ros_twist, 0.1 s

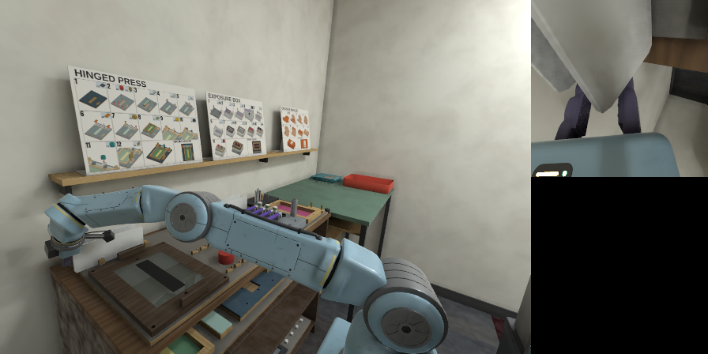R 840 241 854, 52 0 -85, -85 1 -52, 28. Base. Camera 61 429 1254, 54 -81 -21, -82 -57 6

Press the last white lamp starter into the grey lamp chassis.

twist: {linear: {x: 0.000, y: 0.000, z: 0.000}, angular: {x: 0.00, y: 0.00, z: 0.00}}
gripper: {position: 0.028}
cmd_vel: {linear: {x: 0.000, y: 0.000}, angular: {z: 0.00}}
